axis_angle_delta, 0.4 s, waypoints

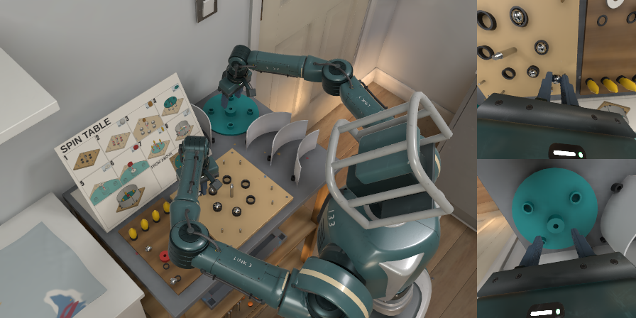R 648 -337 77, 17 -3 -98, 17 99 0, 56. L 520 29 73, 0 1 -100, 50 86 0, 18. Base. Camera 12 646 1282, 31 -52 -80, -84 -54 2

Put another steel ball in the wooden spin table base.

right position: 0.0 0.0 0.0
left position: -1.9 -9.3 -0.8; rotation: -0.79 -0.61 0.07 0.3; gripper: 0.0
base: 0.0 0.0 0.0
